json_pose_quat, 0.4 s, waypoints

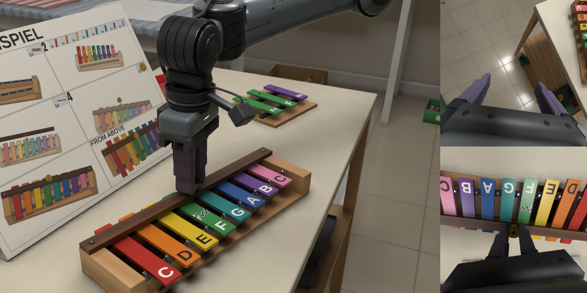R 598 -332 73, 0 0 -100, 94 35 0, 24. L 456 94 164, 39 -15 -91, -26 -96 5, 94. Base. Camera 1030 160 474, -63 -62 -47, -71 70 2
{"right": {"position": [0.598, -0.332, 0.073], "rotation": [0.001, -0.569, -0.823, -0.001], "gripper": 0.024}, "left": {"position": [0.456, 0.094, 0.164], "rotation": [0.053, 0.969, -0.121, 0.209], "gripper": 0.094}, "base": [0.000, 0.000, 0.000]}

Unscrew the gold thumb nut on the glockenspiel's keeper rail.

{"right": {"position": [0.598, -0.332, 0.072], "rotation": [-0.003, -0.152, -0.988, 0.000], "gripper": 0.000}, "left": {"position": [0.456, 0.093, 0.164]}}
